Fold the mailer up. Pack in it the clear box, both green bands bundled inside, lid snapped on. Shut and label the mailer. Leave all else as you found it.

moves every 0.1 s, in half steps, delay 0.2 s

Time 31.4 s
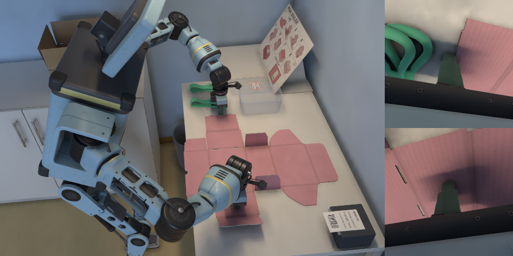C544 R527795449500600500506500400000e478723391 L518795580500600501507501400000e472705630

L503452482
L503440474
L502438463
L503440453
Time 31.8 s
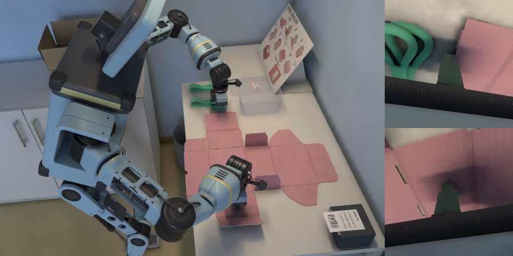C544 R527795449500600499506499400000e478723391 L518790579500600501507501400000e472702631

L504448443
L504456437
L503468430e536488469
L504480428e540488463
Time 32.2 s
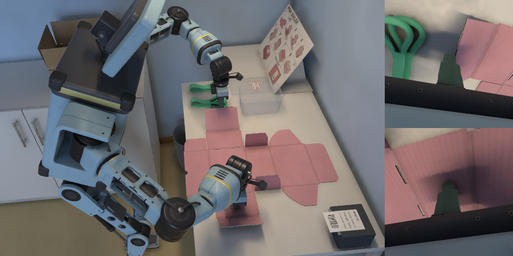C544 R527795448500600499506499400000e478723391 L519777572500600501507501400000e474698629

L504494428
L505496433
L504504437
L504508451
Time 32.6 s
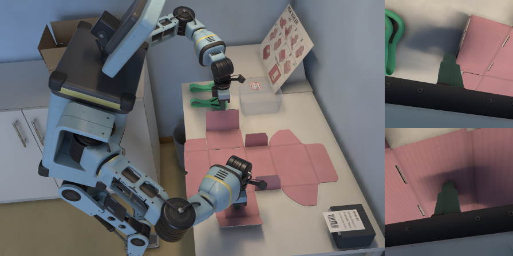C544 R527795448500600500506500400000e478723391 L520771558500600501507501400000e482696622

L501504498
R499508502 L500496550
R499488502 L499498577e456490552
R492466500e499478487 L497504576e455492549
